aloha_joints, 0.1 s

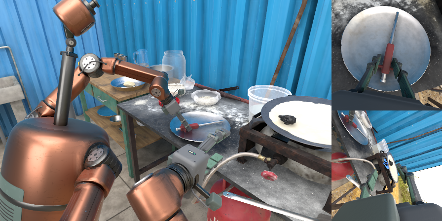R joints -52 29 105 111 -36 59 56, 246 -629 1051, 98 -11 -14, 13 -12 98, 69. L joints 158 16 -113 70 -51 46 34, 640 -318 833, 39 -35 -85, -67 -74 0, 41. Torso joints 64. Camera -231 -783 1403, 74 51 -44, 55 -84 -4
[2.759, 0.283, -1.965, 1.226, -0.890, 0.807, 0.585, 0.29, -0.912, 0.509, 1.837, 1.930, -0.631, 1.028, 0.972, 0.50, 0.064]

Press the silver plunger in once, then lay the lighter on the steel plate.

[2.760, 0.283, -1.966, 1.227, -0.891, 0.804, 0.588, 0.36, -0.912, 0.509, 1.837, 1.930, -0.630, 1.028, 0.972, 0.50, 0.064]
